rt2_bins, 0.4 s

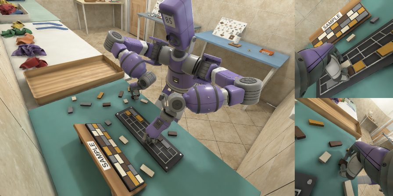R 375 -136 7, 0 0 -100, -42 -91 0, 8, tips 18 30 107, 18 63 108, 7 43 67, -10 41 60. L 573 127 21, -11 3 -99, -95 28 11, 16, tips 17 -25 107, 17 -68 108, 6 -44 67, -10 -42 59. Base. Camera 954 277 605, -67 -37 -64, -55 83 10

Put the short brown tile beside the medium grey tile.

0 139 144 153 130 127 153 255 128 128 128 128 128 128 128 128 126 128 128 127 145 144 152 127 124 114 213 128 128 128 128 128 128 128 128 131 128 129 132 128 128 128
